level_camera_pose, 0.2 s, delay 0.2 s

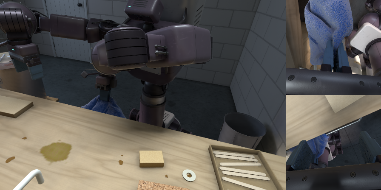R -401 272 587, 0 100 0, -84 0 54, 94. L -153 430 684, -8 97 -23, 28 25 93, 5. Camera 1376, 3 51 86, 100 -6 0
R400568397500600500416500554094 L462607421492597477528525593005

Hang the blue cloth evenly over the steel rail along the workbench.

L462627421490595469528532591000
